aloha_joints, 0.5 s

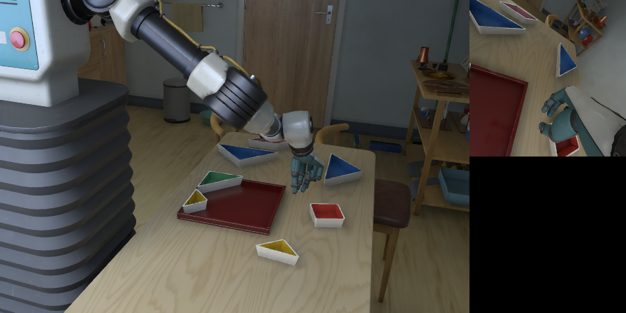R joints -26 59 90 45 -38 27, 302 -564 819, -16 6 -99, 93 -32 -17, 17, tips 15 30 124, 24 63 125, 6 63 125, -10 40 66, -21 39 60. Torso joints 442. Base. Camera -836 -705 1413, 88 26 -41, 30 -95 3
[-0.457, 1.024, 1.564, 0.786, -0.670, 0.479, 0.18, 0.015, 0.030, 0.124, 0.024, 0.063, 0.125, 0.006, 0.063, 0.125, -0.010, 0.040, 0.066, -0.021, 0.039, 0.060, 0.442, 0.000, 0.000, 0.000]

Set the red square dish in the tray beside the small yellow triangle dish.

[-0.221, 0.964, 1.248, 0.686, -0.879, 0.912, 0.18, 0.015, 0.030, 0.125, 0.024, 0.063, 0.125, 0.006, 0.063, 0.125, -0.010, 0.040, 0.066, -0.021, 0.039, 0.059, 0.442, 0.000, 0.000, 0.000]
